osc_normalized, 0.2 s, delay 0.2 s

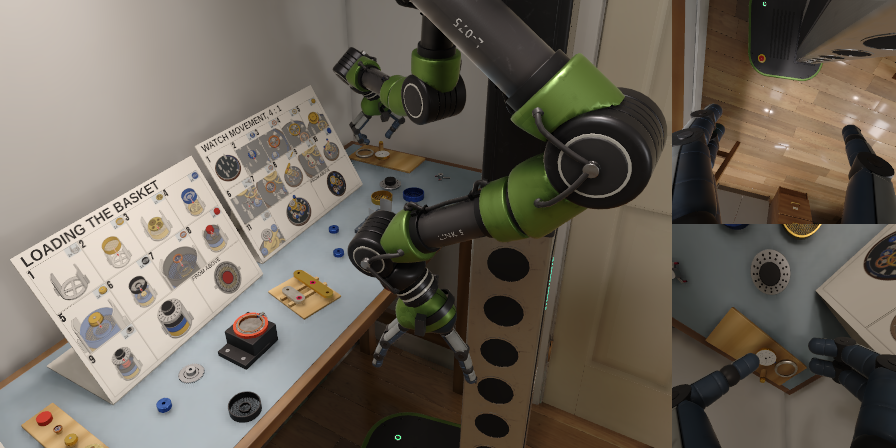R 323 -521 958, 10 -10 -99, 78 63 1, 48, tips 0 -33 129, 12 32 131, -12 32 131. L -16 222 934, 2 -1 -100, -100 -4 -2, 126, tips 0 75 145, 12 -74 147, -12 -74 147. Base. Camera -199 901 1649, 36 -77 -53, -92 -38 -7

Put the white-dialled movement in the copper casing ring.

[0.017, -0.074, -0.076, 0.054, 0.036, 0.029, 0.24, 0.000, 0.000, 0.000, 0.000, 0.000, 0.000, 0.000, 0.000, 0.000, 0.002, -0.003, 0.001, 0.000, 0.000, 0.000, -1.00, 0.000, 0.000, 0.000, 0.000, 0.000, 0.000, 0.000, 0.000, 0.000, 0.000, 0.000, 0.000]
